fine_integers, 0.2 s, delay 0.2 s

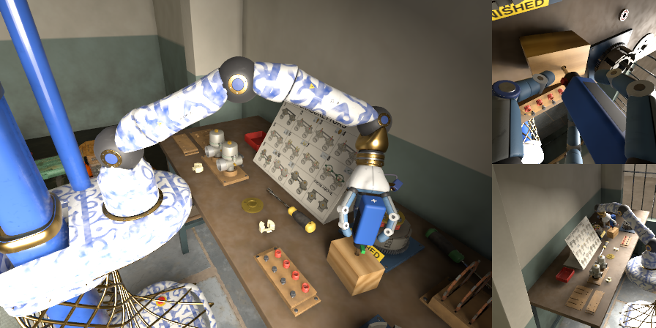R 483 -420 970, -38 -42 -82, -56 -60 57, 61, tips 0 -37 147, 35 19 147, -34 19 146. Base. Camera 28 -654 1410, 44 73 -52, 86 -51 2
48290,-42033,96983,23867,-9394,-2859,6111,0,-3735,14659,3454,1901,14663,-3408,1874,14646,0,0,0

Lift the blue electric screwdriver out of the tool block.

47926,-42383,98273,26332,-10366,-1669,6181,0,-3846,14615,3466,1920,14657,-3367,1911,14686,-12,0,0
